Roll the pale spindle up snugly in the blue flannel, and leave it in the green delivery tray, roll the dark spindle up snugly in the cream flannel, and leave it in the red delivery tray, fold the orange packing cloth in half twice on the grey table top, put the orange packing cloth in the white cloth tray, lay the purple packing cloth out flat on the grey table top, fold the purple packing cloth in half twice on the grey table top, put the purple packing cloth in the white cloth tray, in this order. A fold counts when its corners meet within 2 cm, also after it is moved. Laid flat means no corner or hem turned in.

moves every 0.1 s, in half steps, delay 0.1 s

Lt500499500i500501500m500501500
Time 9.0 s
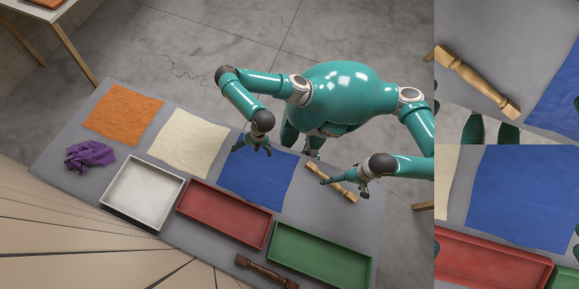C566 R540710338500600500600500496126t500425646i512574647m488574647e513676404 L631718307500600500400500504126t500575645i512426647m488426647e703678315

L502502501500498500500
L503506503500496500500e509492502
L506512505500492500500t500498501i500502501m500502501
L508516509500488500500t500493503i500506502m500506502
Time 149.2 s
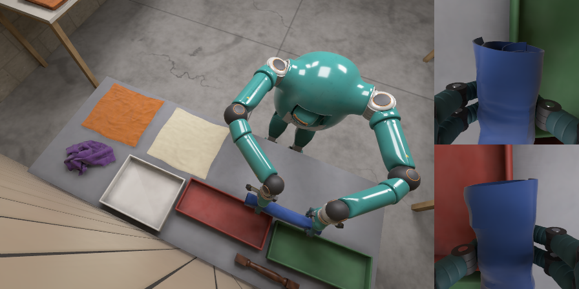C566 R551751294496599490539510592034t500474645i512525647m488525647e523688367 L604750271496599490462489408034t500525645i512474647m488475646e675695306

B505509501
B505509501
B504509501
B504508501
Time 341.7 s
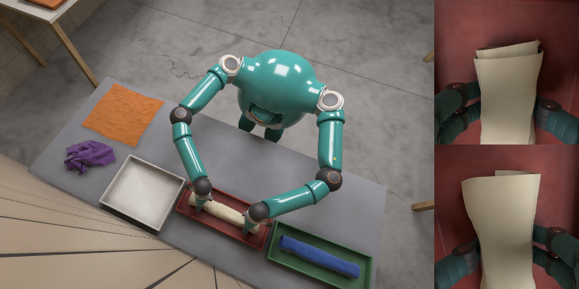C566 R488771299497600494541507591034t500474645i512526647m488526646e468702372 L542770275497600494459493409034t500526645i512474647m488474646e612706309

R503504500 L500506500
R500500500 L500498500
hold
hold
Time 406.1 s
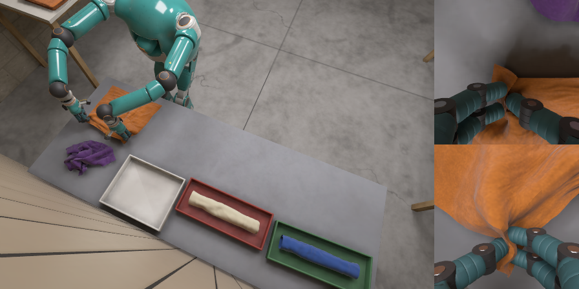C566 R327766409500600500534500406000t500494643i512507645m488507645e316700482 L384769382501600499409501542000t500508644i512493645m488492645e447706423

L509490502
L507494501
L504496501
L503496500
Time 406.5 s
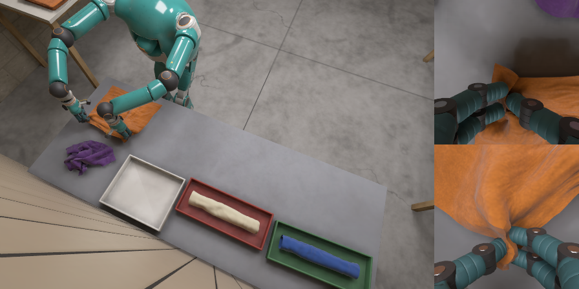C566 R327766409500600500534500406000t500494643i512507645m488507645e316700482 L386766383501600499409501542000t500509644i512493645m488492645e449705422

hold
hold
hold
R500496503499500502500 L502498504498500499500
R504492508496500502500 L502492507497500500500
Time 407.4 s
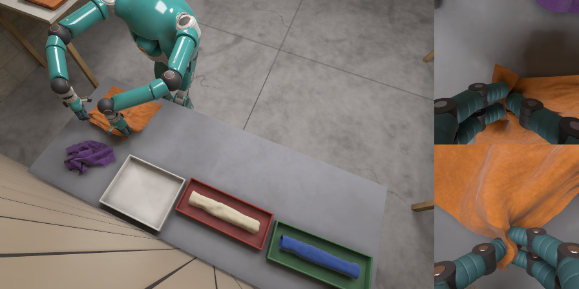C566 R328764411498600497535498406000t500494643i512507645m488507645e312698485 L387763384500600497409501542000t500509644i512494645m488492645e454703421

R514476527492500504500 L510478523491500505500
R514480527489500504500 L511480524493500505500
R513484528489500504500 L511484527493500505500
R512484530491500505500 L511486527491500505500
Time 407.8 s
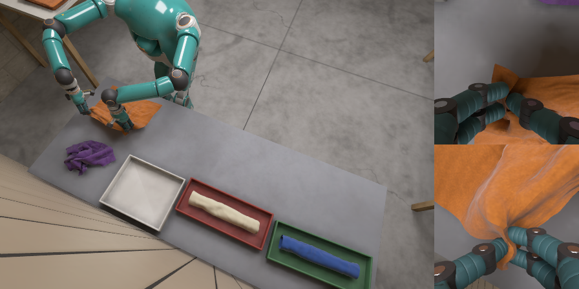C566 R331759417495599489535492407000t500494643i512507645m488507645e305695491 L389758390496599489409501542000t500509644i512494645m488492645e462700420

R515486530492500504500 L513486528491500505500
R513488531492500504500 L515486530491500505500
R515490533491500505500e481484523 L516488531491500505500
R515490535489500504500e483480525 L515490533492500504500m500506498
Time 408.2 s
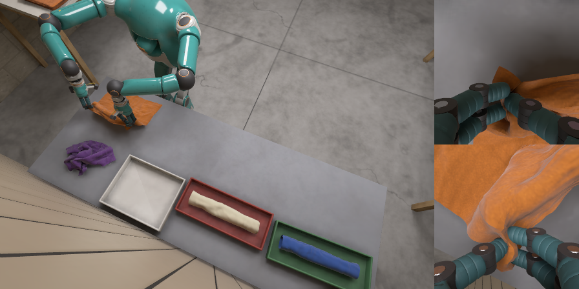C566 R334756423491598482535486407000t500494643i512507645m488507645e301692496 L392754396492598482409500542000t500506643i512495644m488493645e470698420

R515492535489500504500e484488523 L515492533492500504500
R514492534492500504500 L514492534491500505500
R515500533492500504500 L516500534492500504500i500505498
R515498533491500505500 L516500531492500504500
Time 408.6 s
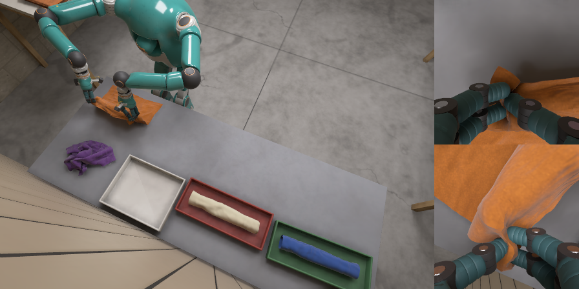C566 R337754430488596475536480409000t500494643i512507645m488507645e297689501 L395753403489596475409500542000t500506643i512495644m488494645e476697420

R515504533492500504500 L516504531492500504500
R515506533492500504500 L515506533492500504500
R515508533492500504500 L513508531492500504500
R515510533491500505500 L515510530492500504500
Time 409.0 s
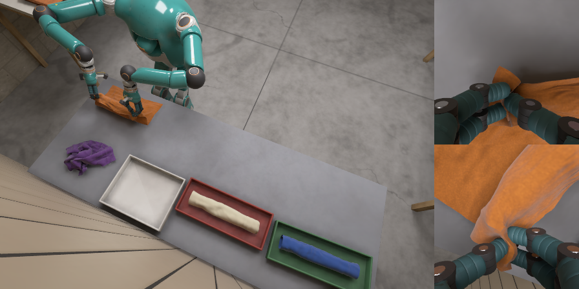C566 R341754437485594468536475410000t500494643i512507645m488507645e295689505 L398753409486594468409500542000t500506643i512495644m488494645e481697421

R513514531491500505500 L516512531491500505500
R513516531492500504500 L515514530491500505500
R513516528492500504500 L513516528492500504500
R511516524493500502500 L511516524493500502500
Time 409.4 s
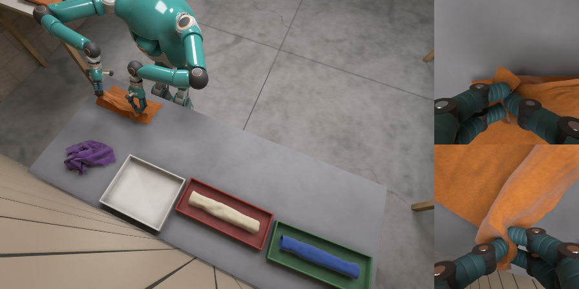C566 R344756444482591462537470412000t500494643i512507645m488507645e293691506 L401755416482591462409500542000t500506643i512495644m488494645e484699421

R509514518496500502500 L509512518494500501500
R506508512496500502500e500500500 L506508512
R502504507 L502506507499500502500
hold
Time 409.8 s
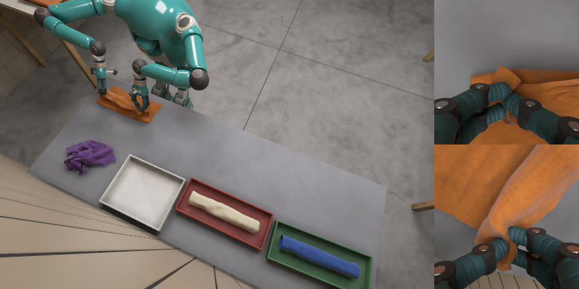C566 R346759448480589458538467413000t500494643i512507645m488507645e293692506 L403758420481589458409501542000t500506643i512495644m488494645e484701421

hold
hold
hold
R502504501 L500502500
R502508501499500502500 L502506501497500500500
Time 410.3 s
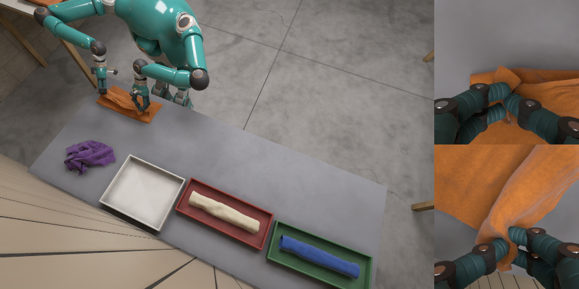C566 R346759448480588457538467414000t500494643i512507645m488507645e293692507 L403758420481589458409500542000t500506643i512495644m488494645e485701421

R502512504 L502512504
R502512504496500502500 L502514507499500502500
R502516507494500501500 L504516508496500502500
R504518508494500501500 L507518511495500503500
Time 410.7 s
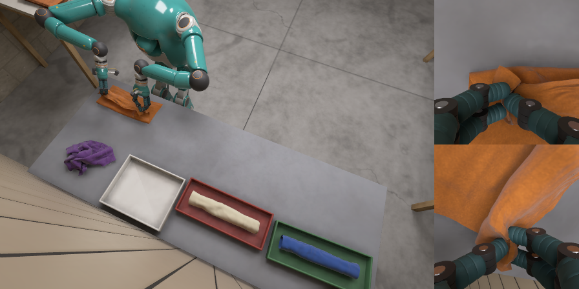C566 R346761449479588456538466414000t500494643i512507645m488507645e293694506 L403760421480588456409500542000t500506643i512495644m488494645e485702421

R504518511496500502500 L507518511495500503500
R504516511496500502500 L507516511496500502500
R505516509496500502500 L507516511496500502500
R505516509496500502500 L508514512496500502500
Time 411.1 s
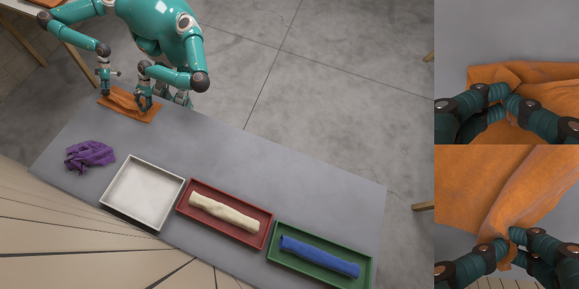C566 R347765450478586454539464415000t500494643i512507645m488507645e293697506 L404764422479586453409500542000t500506643i512495644m488494645e485705422

R506514512496500502500 L507514513496500502500
R506512512496500502500 L507512513496500502500e500506500
R506514515496500502500 L509512515496500502500e500506500
R506512515496500502500 L509510515496500502500
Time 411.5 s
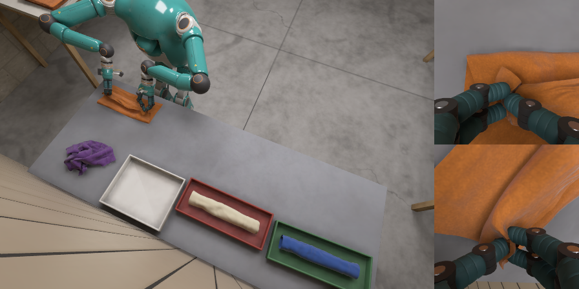C566 R348768453477584451539461416000t500494643i512507645m488507645e293700505 L406767425477584450409500542000t500506643i512495644m488494645e486708422

R507510513 L509510515
R506508512497500500500 L507508513499500502500
R504508511 L505506509497500500500
R502504507499500502500 L504504508497500500500
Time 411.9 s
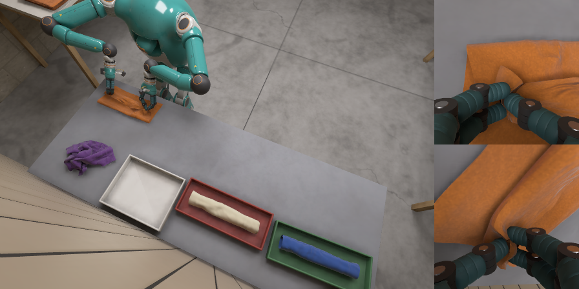C566 R349770456477583449540460417000t500495643i512507645m488507645e294703505 L408769428477583449409500542000t500506643i512495644m488494645e486710422

R502502504 L502502504
hold
hold
hold
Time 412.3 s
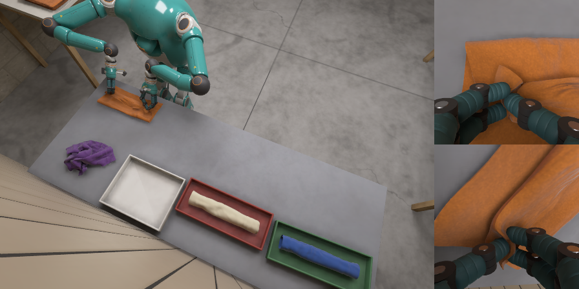C566 R350771457476582448540460418000t500495643i512507645m488507645e294704505 L408770429476582448409500542000t500506643i512495644m488494645e485711422

hold
L501500498
Rt500509496i500493497m500492497 L503500500t500493497i500504499m500505498
R500498500t500503499i500497499m500497499 Lt500498499i500500501m500501499
R499498502t500493502i500505501m500504501 L504498501t500506502i500493502m500494502
R499498504t500491502i500507501m500507501 L504498501t500509502i500491502m500492502
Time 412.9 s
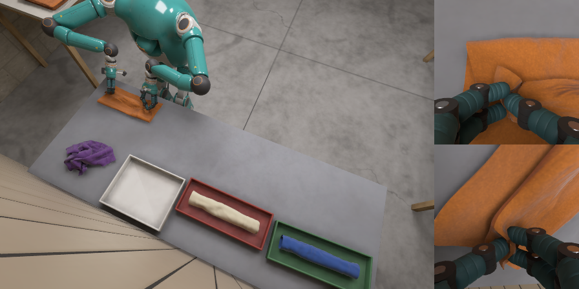C566 R350771457476582448540460418000t500494643i512507645m488508645e294704505 L409770429476582448409500542000t500507643i512495645m488493645e486711422

R501498506t500487502i500510501m500510501 L503496503t500512502i500489501m500490501
R501496506t500492501i500507501m500507501 L505496504503500500500t500507501
R501496506504500498500t500493501i500506501m500507501e500486500 L505496504504502498500t500506500i500493500m500493500
R502494507508500496500m500504500 L506494505507502498500
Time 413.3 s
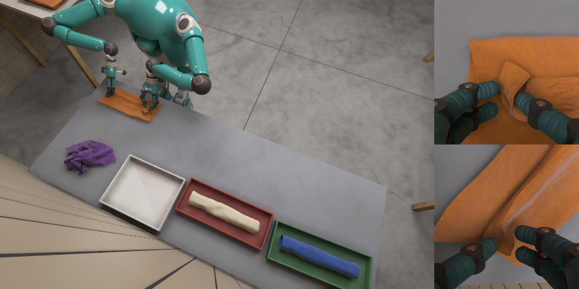C566 R350770458476582448540460418016t500483645i512516646m488516646e294704505 L410769430476582448409500542015t500517645i512485646m488485646e487710422

R502494510508500496500t500495500i500505500m500505500 L509494508508500496500t500505500i500494500m500495500
R504494511508500496500 L509494508509500495500t500504500i500496500
R503494513511500496500t500495500i500506500m500505500 L508492509511500496500t500505500i500495500m500495500
R503492513511500496500m500504500 L508490509511500496500t500504500
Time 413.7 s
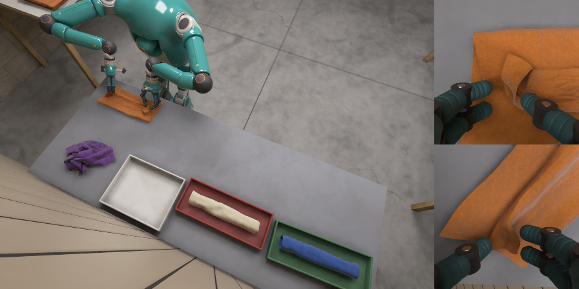C566 R350769460478585453539463415026t500477645i512521646m488521647e293701505 L411768431478586453409500543026t500522645i512478646m488479646e488708422

R504488511514496496500 L507488511512500494500
R506484512518488497500 L507484511516500490500
R503478513522484498500 L507478511519500489500
R503474513522484498500 L505474509520500491500
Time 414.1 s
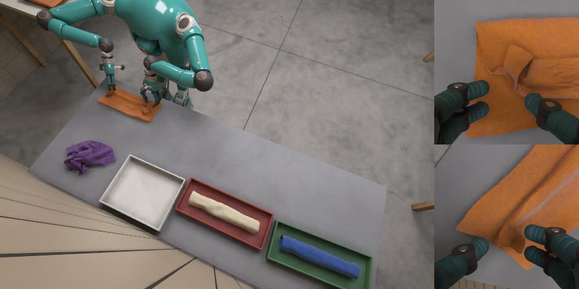C566 R352766463483591463542473414033t500474646i512525647m488525647e293697507 L413765434483592464410500543034t500526645i512475646m488475646e489704422

R502472510522484498500 L505474507520500491500
R503474505521482496500 L503474503518500491500
R502476501518478497500 L502476501516500493500
R500478500517472498500 L500476500513500493500
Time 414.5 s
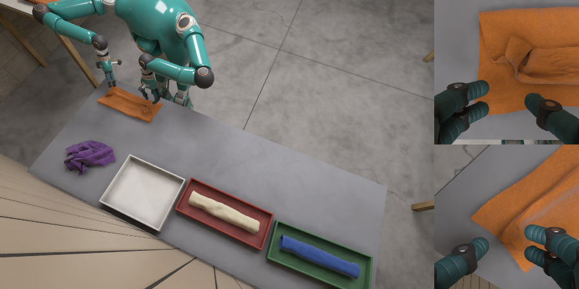C566 R352761465489596475551484416034t500474646i512525647m488525647e292690509 L414760436489596475410500543034t500526645i512475646m488475646e490699423

R498478499514470499500 L500478497512500494500
R498478496514470499500 L499478494512500494500
R498478496513470500500 L499478494512498494500
R497478495513470500500 L499478494511498493500e496480499
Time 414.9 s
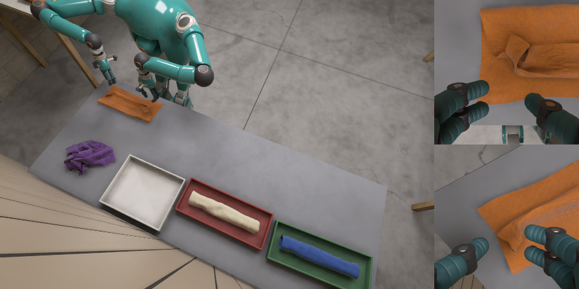C566 R352756465495599484568492427034t500474646i512525647m488525647e292687510 L414755436493599485410500543034t500526645i512475646m488475646e490696423

R497480495513472497500 L499480492509500495500
R496480492513472497500e504484498 L499480489509500495500
R496480489511472499500 L499482489511500496500
R496482489511474499500 L496482489511500496500
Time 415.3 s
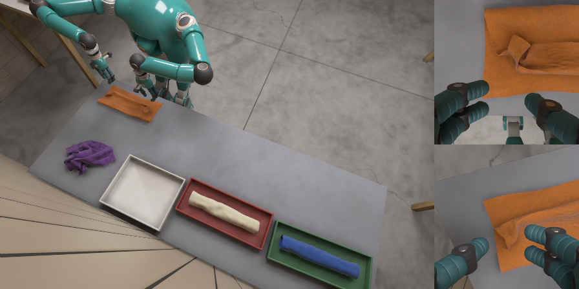C566 R351751463499600493584497445034t500474646i512525647m488525647e292684510 L414750434497600494409500542034t500526645i512475646m488475646e489693423

R496488492510480500500 L496486489508500496500
R496492492507486501500 L496490492505500497500
R498494493503492500500 L499494494
hold
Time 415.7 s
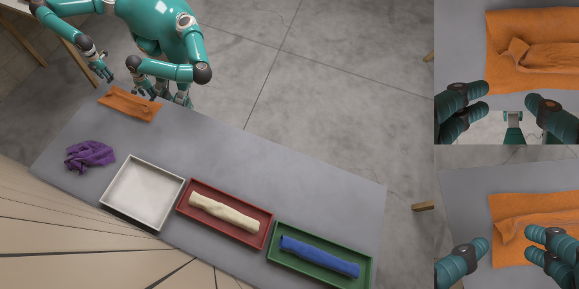C566 R351749462500600499590500456034t500474646i512525647m488525647e293683509 L414747432500600500409500542034t500526645i512475646m488475646e488692422

hold
R499500502500500500500
hold
hold
R500504497 L497504495501500498500
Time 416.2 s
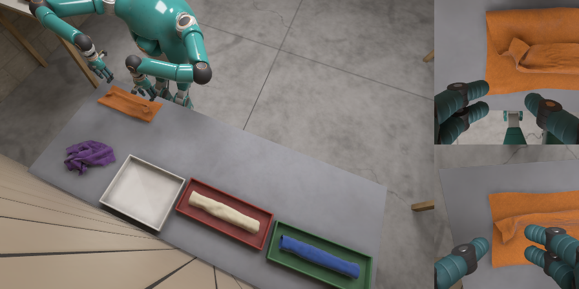C566 R351748462500600500591500458034t500474646i512525647m488525647e293683509 L414747432500600500409500542034t500526645i512475646m488475646e488692422

R498508493503500500500t500501500i500499500m500499500 L495508491t500499500
R493512489504500498500 L491514485504500498500t500496499i500503499m500503499
R491516485504500498500 L489516478t500498500i500502500m500502500
R490520484504500498500t500504499i500497499m500497499 L486520473504500498500t500497499i500503499m500503499
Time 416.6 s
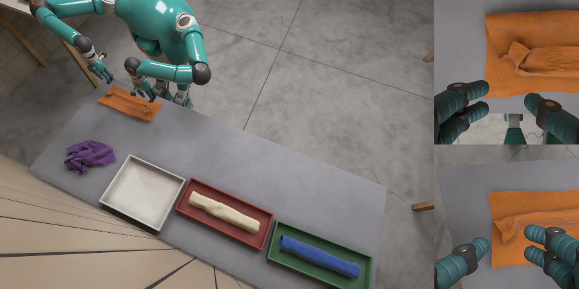C566 R350750461501600501591500458033t500475646i512525647m488524647e294684508 L413748430501600501409500542032t500525645i512476646m488476646e486693422

R489520481504500498500t500502500i500498500m500498500 L483522471504500498500t500499501i500501501m500501501
R488522480504500498500t500503499i500497499m500497499 L481524469504500498500t500497500i500502500m500502500
R488522480507500498500t500501500i500498500m500499500 L482522468504500498500t500500501i500501501m500501501
R490520484t500503500m500498500 L484520472504500498500
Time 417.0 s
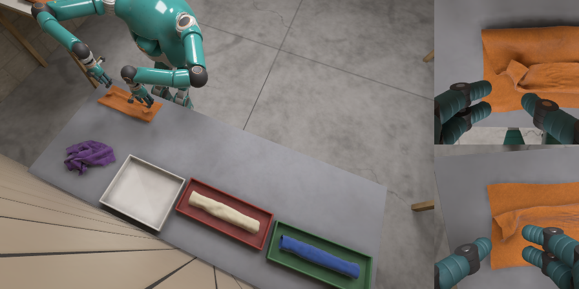C566 R347754457502600504591500458028t500477645i512522646m488522646e294687506 L409753424502600505409500542027t500522645i512478646m488478646e482696421

R491518485504500498500t500500501m500499501 L488518477504500498500t500499500
R493512489t500502500i500499500m500498500 L491514482t500499500
R496508492501500498500t500499500m500500501 L494510488501500498500
Rm500501500 L497504495
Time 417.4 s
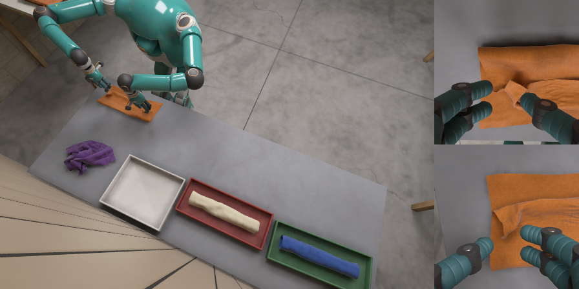C566 R345758454503600508591500458025t500479645i512521646m488521647e295690504 L407757419504600508409500542026t500522646i512479647m488479647e479699420

Rm500501500 Lt500501500
hold
hold
R494500495499500502500m500499500 L497500497499500502500t500499500i500501500m500501500
R489502491496500502500i500501500 L493502497496500502500
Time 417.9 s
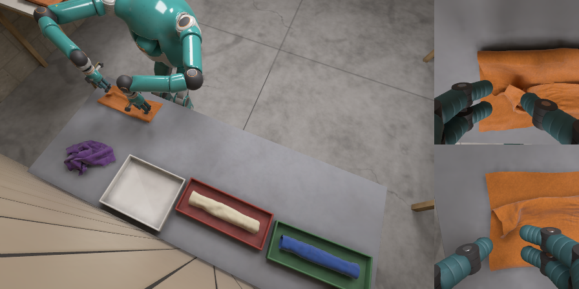C566 R345759453504600508591500458026t500478645i512520646m488521647e295690504 L406757418504600508409500542027t500522646i512479647m488479647e478699420

R483504486492500504500t500504499i500498500m500497499 L485504496492500504500t500495499i500504499m500504499
R480506484491500505500t500503500m500497500 L483504496491500505500t500497500i500503500m500503500
R477508481488500506500t500503499m500497499 L480508496488500506500t500496499i500503499m500503499
R475512480485500506500t500507498i500495499m500494499 L481512495487502507500t500498500i500503500m500503500
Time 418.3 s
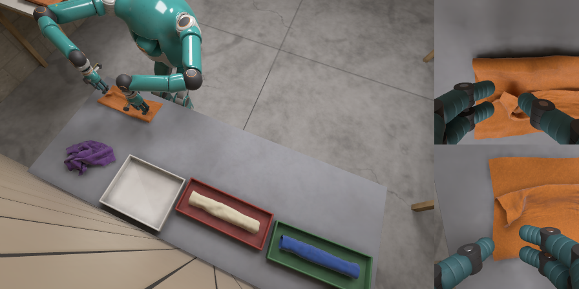C566 R342759450501600503591501458022t500480645i512519646m488519646e294690505 L403758417502600503409500542021t500519645i512481646m488481646e477699420

R478516482485500506500t500499500i500501500m500499500 L483516496485500509500t500497499i500503499m500503499
R483516486487500507500t500503499i500497499m500497499 L488516498487500507500t500498500i500502500m500502500
R489518491487500507500t500500502i500499501m500499501e497496507 L493518499487500507500
R495520496488500506500t500501500i500499500m500499500e495502506 L496518499488500506500t500494498i500504499m500504499
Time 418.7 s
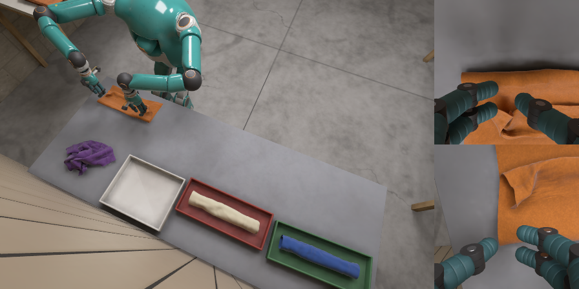C566 R337762446496600493591501458017t500483644i512518646m488516646e293691507 L400761416497600493409500542015t500516645i512484646m488484646e476701420

R498522499t500507498i500495499m500494499e497508503 L497522500t500499500i500501500m500501500e503506500
R499526502t500501500i500499500m500499500 L500528503t500495499i500504499m500504499
R500522497t500505499i500496499m500496499 L500522500499500502500t500501500i500500501m500500501
R502530501t500497502i500500501m500502501 L502528501t500503501i500499501m500499501
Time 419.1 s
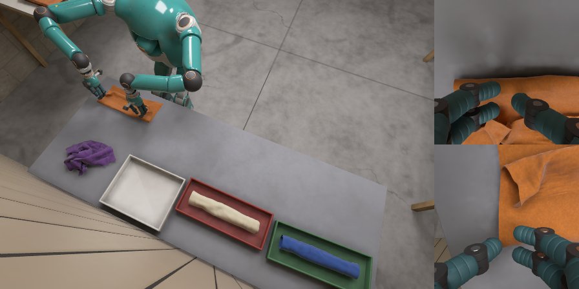C566 R336766446494599488591501458009t500487644i512515645m488513646e292692508 L399765416494599488409500542010t500513644i512486646m488486646e477702420

R502520501t500501500i500499500m500499500 L500518500
R500514500t500497501i500501501m500503501 L500514500
Rt500498501
R500502500
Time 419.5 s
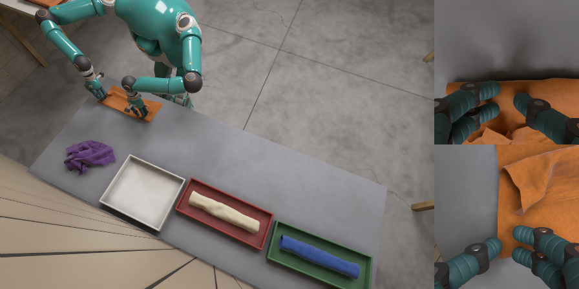C566 R336771446494599488591501458009t500487645i512514646m488512646e293695507 L399770416494599487409500542012t500515645i512486647m488486647e477704420

hold
hold
R500500503 L500500503
L503500505
R502500504498500499500 L505500507
